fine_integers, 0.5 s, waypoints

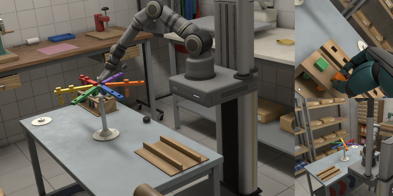R 378 -380 94, 0 0 -100, 100 2 0, 3, tips 13 29 104, 14 53 105, 5 36 58. Base. Camera 1199 1418 775, -48 -81 -35, -84 54 -9
37799,-37978,9368,-21932,-22437,-41,305,1293,2889,10387,1355,5274,10490,532,3634,5837,0,0,0

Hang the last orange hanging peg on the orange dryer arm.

37810,-36777,21274,-21925,-22444,-34,0,1320,3850,10118,1440,4265,10184,537,3639,5422,18,-23,3
